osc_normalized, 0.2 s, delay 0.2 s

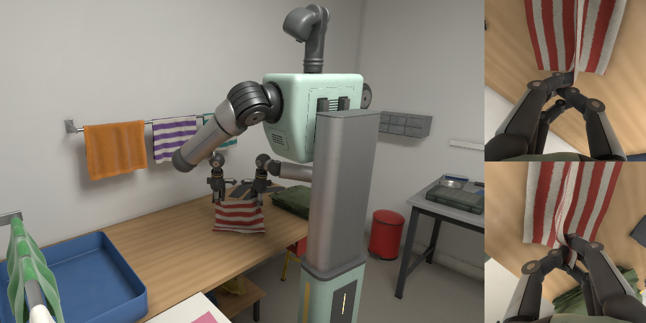R 437 -47 904, 16 3 -99, 94 -30 14, 0, tips 0 -3 144, 23 -4 145, 0 10 150, -23 -12 139. L 551 114 908, 16 -9 -98, -75 63 -18, 0, tips 0 -5 141, 23 6 143, 0 -15 152, -23 13 139. Base. Camera -688 713 1550, 82 -49 -30, -51 -86 1

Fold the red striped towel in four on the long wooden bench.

[0.065, -0.048, -0.108, -0.008, 0.063, -0.021, 1.00, 0.000, 0.000, 0.000, 0.000, 0.000, 0.000, 0.000, 0.000, 0.000, 0.000, 0.000, 0.000, 0.077, -0.051, -0.112, 0.025, 0.013, 0.002, 0.99, 0.000, 0.000, 0.000, 0.000, 0.000, 0.000, 0.000, 0.000, 0.000, 0.000, 0.000, 0.000, 0.000, 0.000, 0.000]
